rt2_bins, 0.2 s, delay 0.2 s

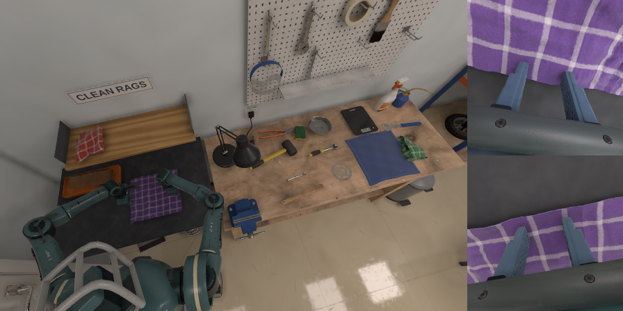R 529 -47 26, 0 1 -100, -99 -11 0, 40. L 507 209 28, 0 1 -100, -100 -10 0, 40. Base. Camera 59 -371 1218, 47 -3 -88, -14 -99 -4

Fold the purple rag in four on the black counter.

0 128 128 125 128 128 128 161 128 128 125 128 128 128 161 128 128 128
